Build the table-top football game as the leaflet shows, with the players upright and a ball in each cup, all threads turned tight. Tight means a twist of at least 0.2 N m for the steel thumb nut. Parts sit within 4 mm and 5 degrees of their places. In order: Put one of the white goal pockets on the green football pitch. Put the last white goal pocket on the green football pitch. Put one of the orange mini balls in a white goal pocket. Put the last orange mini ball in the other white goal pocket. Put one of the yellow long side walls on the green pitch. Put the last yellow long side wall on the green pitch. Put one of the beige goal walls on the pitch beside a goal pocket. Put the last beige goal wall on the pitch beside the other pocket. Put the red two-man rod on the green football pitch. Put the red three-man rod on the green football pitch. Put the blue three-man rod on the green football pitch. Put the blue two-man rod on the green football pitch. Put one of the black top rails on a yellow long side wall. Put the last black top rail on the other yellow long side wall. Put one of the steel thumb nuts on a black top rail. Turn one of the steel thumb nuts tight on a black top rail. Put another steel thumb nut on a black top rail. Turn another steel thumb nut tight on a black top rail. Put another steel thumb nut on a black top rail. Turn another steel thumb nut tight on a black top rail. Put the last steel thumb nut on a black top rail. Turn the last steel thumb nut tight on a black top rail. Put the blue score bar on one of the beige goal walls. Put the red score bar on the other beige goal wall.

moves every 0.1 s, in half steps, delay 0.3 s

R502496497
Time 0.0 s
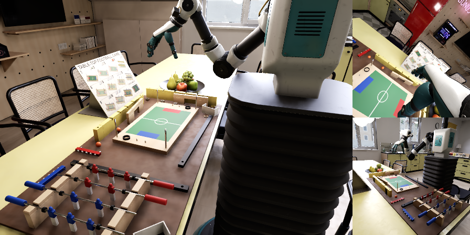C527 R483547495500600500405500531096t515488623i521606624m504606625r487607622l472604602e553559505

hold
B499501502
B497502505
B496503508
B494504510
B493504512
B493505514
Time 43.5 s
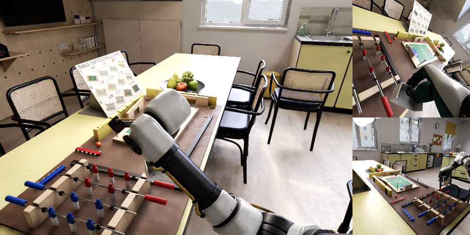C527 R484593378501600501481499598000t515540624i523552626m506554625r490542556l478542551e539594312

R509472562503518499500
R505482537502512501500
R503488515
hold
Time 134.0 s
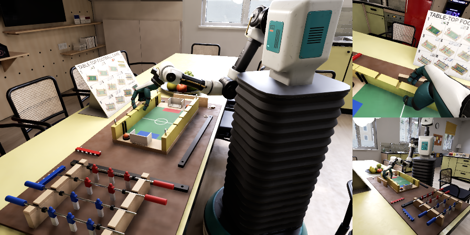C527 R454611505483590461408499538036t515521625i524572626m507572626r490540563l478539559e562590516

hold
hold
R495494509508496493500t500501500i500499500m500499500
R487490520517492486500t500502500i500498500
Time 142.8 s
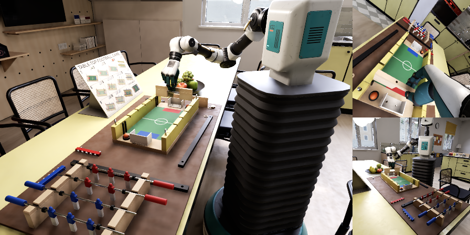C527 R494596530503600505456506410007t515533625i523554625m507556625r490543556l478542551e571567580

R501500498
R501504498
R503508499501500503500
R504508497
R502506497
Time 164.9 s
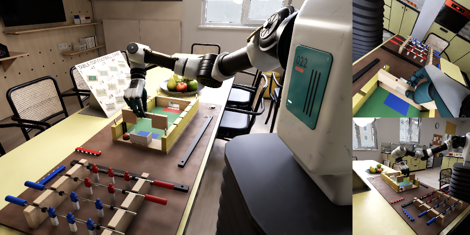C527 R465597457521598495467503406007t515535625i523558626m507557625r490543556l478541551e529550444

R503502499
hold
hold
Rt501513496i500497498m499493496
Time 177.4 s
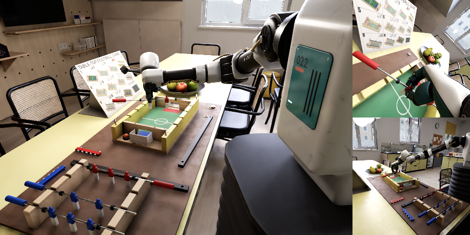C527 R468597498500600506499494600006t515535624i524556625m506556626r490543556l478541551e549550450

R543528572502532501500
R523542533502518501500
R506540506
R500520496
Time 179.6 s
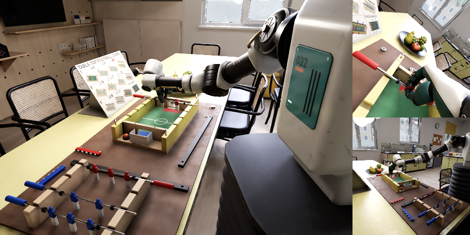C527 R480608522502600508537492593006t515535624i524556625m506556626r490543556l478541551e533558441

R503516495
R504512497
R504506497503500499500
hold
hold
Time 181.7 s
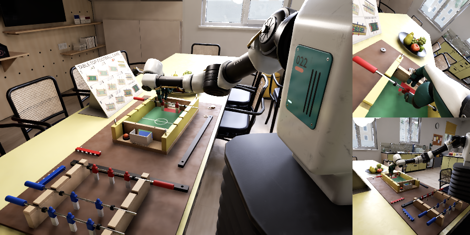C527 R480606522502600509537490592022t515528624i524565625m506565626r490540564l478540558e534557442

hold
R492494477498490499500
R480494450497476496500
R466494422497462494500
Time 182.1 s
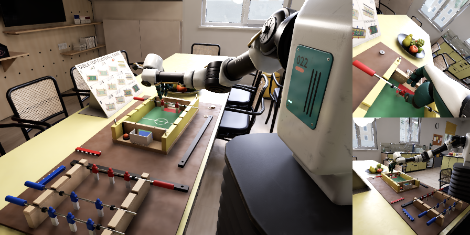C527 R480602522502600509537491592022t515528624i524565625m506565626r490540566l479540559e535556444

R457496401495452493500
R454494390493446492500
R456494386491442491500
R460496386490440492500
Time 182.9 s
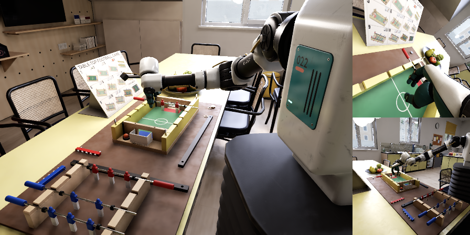C527 R467602491507600506483496598022t515528624i524565625m506565626r490540566l479540559e549555447

R473496391488432493500
R478496394489430496500
R483496399489432496500
R486496401487432495500
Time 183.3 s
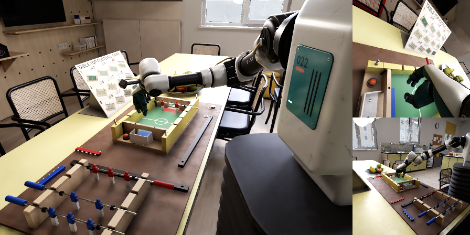C527 R461601468510599503441504581022t515528624i524565625m506565626r490540566l479540559e553553449

R486496401486432497500
R489494405486432497500
R491496408486434497500
R495496410486434497500
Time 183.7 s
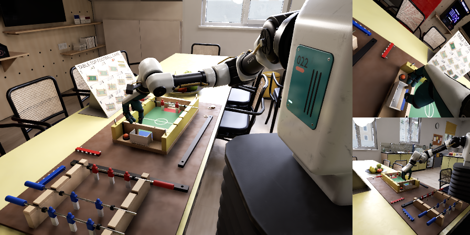C527 R458601450513599501413511549022t515528624i524565625m506565626r490540566l479540559e554552449

R497496411485432498500
R498496412485432498500
R500496413483432497500
R503496417483434497500
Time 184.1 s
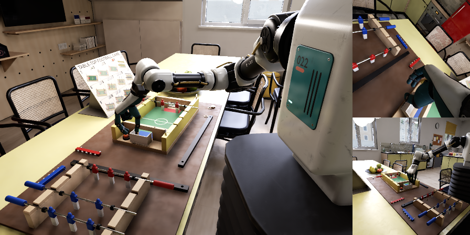C527 R456601428516599498401516496022t515528624i524565625m506565626r490540566l479540559e551558446

R503496420484434500500
R506496419484432500500
R508496420482432499500
R510500421482434499500
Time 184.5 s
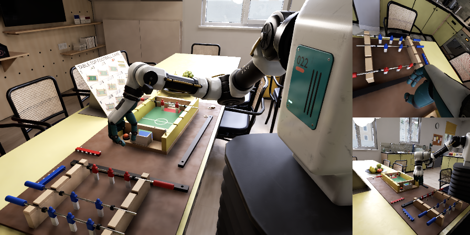C527 R456600411519598496415515450022t515528624i524565625m506565626r490540566l479540559e544567438

R511506426484438500500
R510522444488454500500
R508534465491472500500
R504528484496488500500
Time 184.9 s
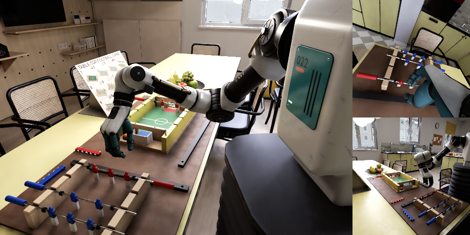C527 R457600397521598494443507418022t515528624i524565625m506565626r490540566l479540559e533576425

hold
hold
hold
hold
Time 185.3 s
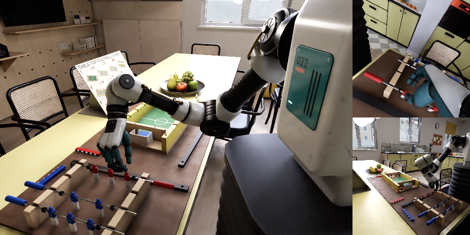C527 R459606387523597492469500405022t515528624i524565625m506565626r490540566l479540559e529581414

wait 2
R502498501
hold
R500498500
hold
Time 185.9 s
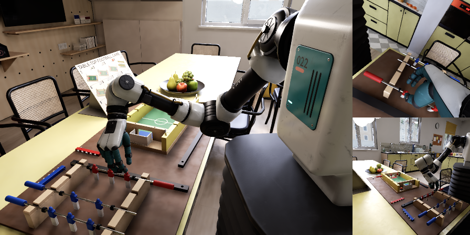C527 R459606387523597492468500405022t515528624i524565625m506565626r490540566l479540559e529581414

hold
hold
R503518499
R503538499
R501548498
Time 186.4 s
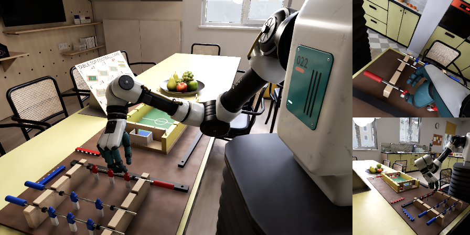C527 R459607387523597492468500405022t515528624i524565625m506565626r490540566l479540559e529581414

R501542498
R501526498
hold
hold
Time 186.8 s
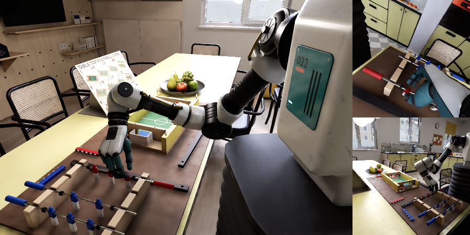C527 R459613387523597492468500405022t515528624i524565625m506565626r490540566l479540559e530583412

Rt500505500i500496500m500494499
hold
Ri500495500m500495500
Rt500504500i500495500m500496500
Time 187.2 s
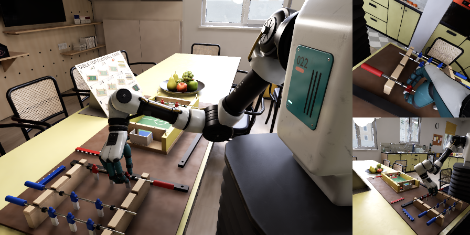C527 R459617387523597492468500405022t515528624i524565625m506565626r490540566l479540559e530584411

Rt500504500i500495500m500496500
Rt500504500i500495500m500495500
Rt500501500i500499500m500499500
Rt501507498i499497499m500497498r500500499
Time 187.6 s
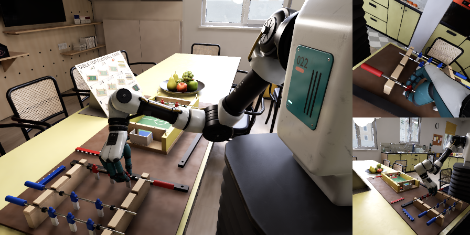C527 R459617387523597492468500405010t515534624i524559625m506558625r490540566l479540559e530584411

R503498499t501513495i498494497m500494496r500500497l500500497
Rt502517494i498492497m499492496
R501494498r500500497
R501482498i498491497m499491496r500500497l501501498
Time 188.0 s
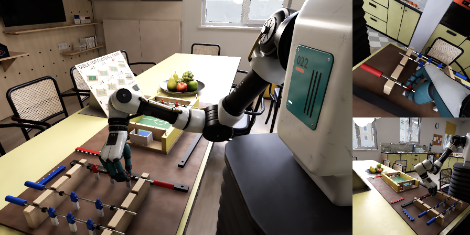C527 R459617387523597492468500405007t515535624i524558626m506557625r490540565l479540559e530584411

R501468498l501501498
R501460498r500500497l500501498
R502460497
R501474498t502516494i499492497r500501497l500500498
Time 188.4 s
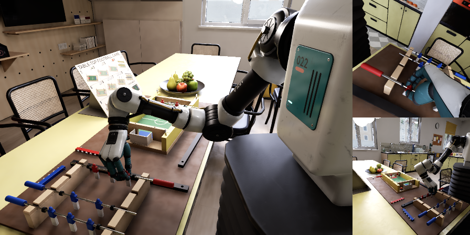C527 R459616387523597492468500405006t515536624i523557625m506557625r490540562l479540556e530584411

hold
Rl500501498
R504496497r499501498
hold
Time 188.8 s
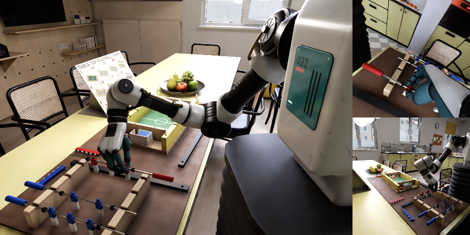C527 R459609387523597492468500405006t515536624i523557625m506556625r490541558l479541553e529582413

hold
R501472498
R501444498
R500412500502502501500
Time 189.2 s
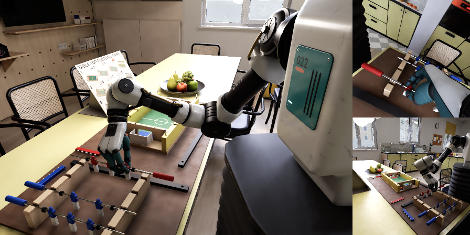C527 R459609387523597492468500405006t515536624i524557625m506556625r490542556l478542552e529582414

R502400505503508499500
R500420525508528502500
R501460544514550503500
R504486555519564503500
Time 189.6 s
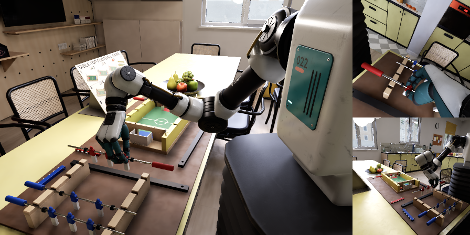C527 R459597388523597493467501405006t515536624i524557625m506557625r490542556l478542552e527579417

R504496555516566504500
R502500554515566506500
R499500555515566506500
R499500555515566506500
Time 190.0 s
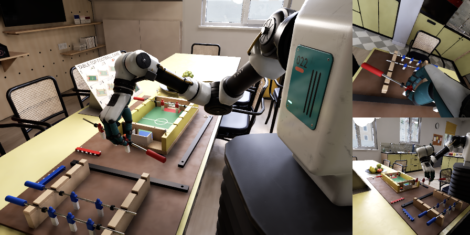C527 R459590397519598495437508423006t515536624i524557625m506557625r490542556l478542551e534571431

R499500555515566506500
R501500556512566507500
R501500556511566509500
R499500559511568509500t501516494r500501500l500500499
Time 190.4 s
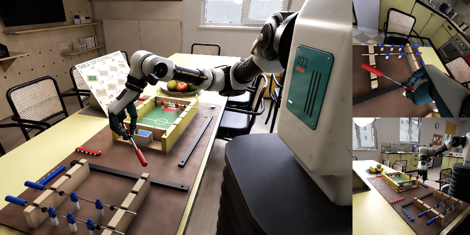C527 R458590409513599498409511461006t515536624i524557625m506557625r490542556l478542551e546560444

R500500557510568508500
R500500562509568509500
R502502563509568509500
R501502564508568511500
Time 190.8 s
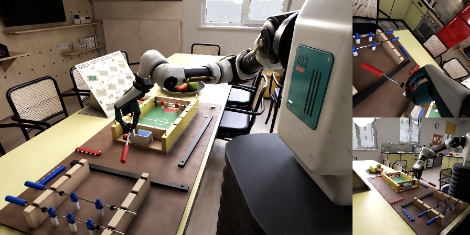C527 R458591421507600501401507507006t515536624i524557625m506557625r490542556l478542551e553551450

R502500567506568510500
R503500573506568510500
R504502575503568511500
R506502576503568511500
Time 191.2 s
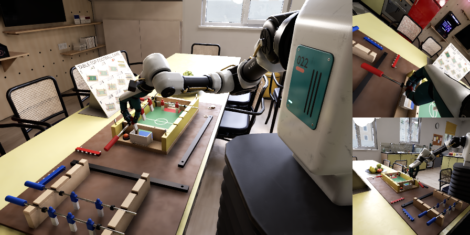C527 R458591434501600504414499552006t515536624i524557625m506557625r490543556l478542551e555559445

R506502581502568513500
R508502584501568514500
R510502590501568514500
R511500595500566516500
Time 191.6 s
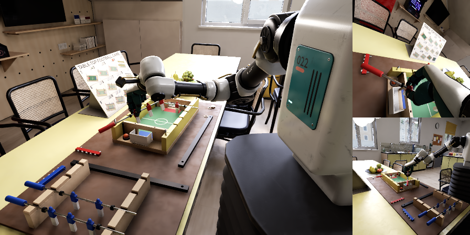C527 R458592450495600507448492585006t515536624i524557625m506557625r490543556l478542551e552565440

R514500599499566518500
R516500596497560517500
R515500584498550515500
R513498562499536511500
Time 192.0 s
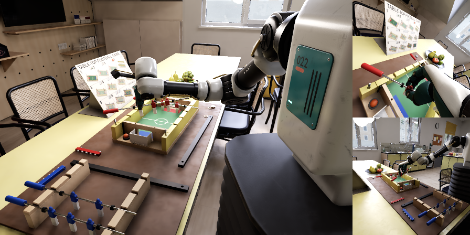C527 R460593470488599510494489599006t515536624i524557625m506557625r490543556l478542551e548566440

R510504540501524507500
R509528533499518506500
R509554530499518506500
R507564520500512504500
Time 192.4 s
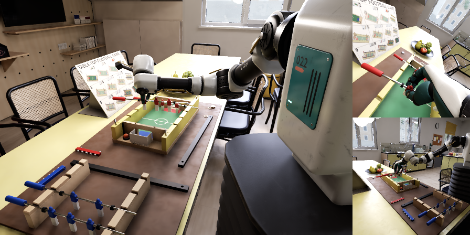C527 R462594486482597513526492596006t515536624i524557625m506557625r490543556l478542551e544562442

R502554505
R501530498
hold
hold
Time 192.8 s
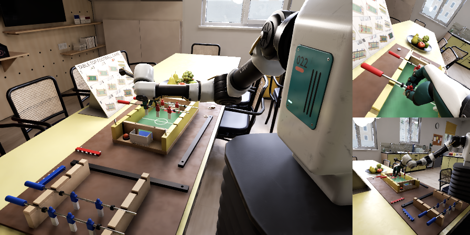C527 R463605491480597515536493593006t515536624i524557625m506557625r490543556l478542551e542566439

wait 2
R501506498500502500500
R501514498499502502500
R499518497499502502500
R501514498
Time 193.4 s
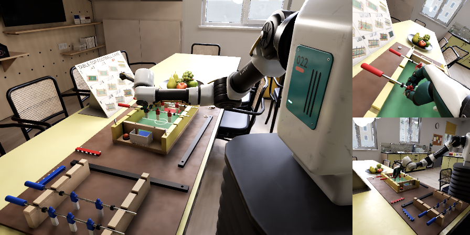C527 R463607491480597515536493593006t515536624i524557625m506557625r490543556l478542551e542568437

R501508498
R501502498
hold
hold
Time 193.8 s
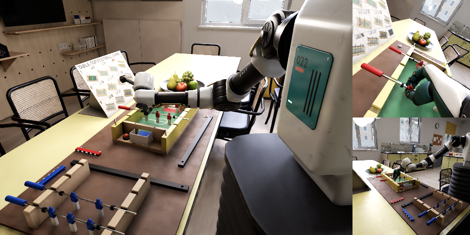C527 R463611491480597515537494593006t515536624i524557625m506557625r490543556l478542551e541570435

Rt500508498i499496499m500496499
Rt499500500i500499500m500499500
Rt500498500i500502500m500502500
Rt500496500i500504500m500504500
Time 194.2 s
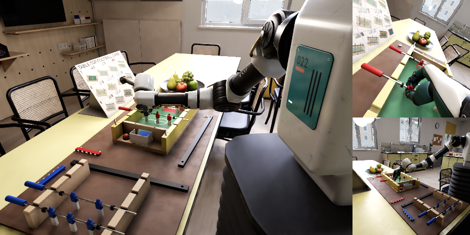C527 R463612491480597515537494593006t515536624i524557625m506557625r490543556l478542551e541570435

Rt501494500i500508500m500508500r500499502l500499501
Rr500499504l501497503
Rt500497500i500504500l500499504
Rr500499506l501499503
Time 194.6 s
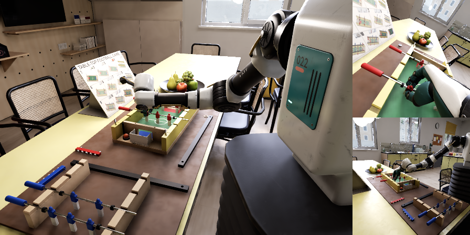C527 R463612491480597515537494593011t514533624i524559625m506559625r490543556l478542551e541570435

R501486498l501500505
R501466498r500499505
R503450499r500500502l500500504
R501448498r500500502
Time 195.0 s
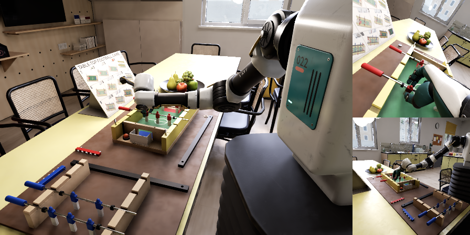C527 R463612491480597515537494593022t515528624i524565625m506565626r490541562l478540555e541570434

R501460498
R501476498
hold
hold
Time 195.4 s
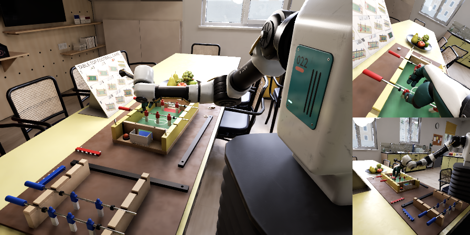C527 R463603491479597515537494593022t515528624i524565625m506565626r490540566l478539559e542566438

R496498475500488496500
R489498450503476490500
R486500435502468488500
R485500437501468489500
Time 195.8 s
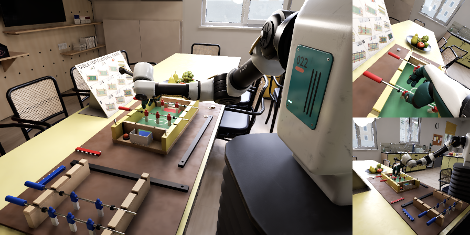C527 R463602491480597515537494593022t515528624i524565625m506565626r490540566l478539560e542565439

R487498449500474491500
R488498459501478494500
R483498445502470492500
R476500420502454488500
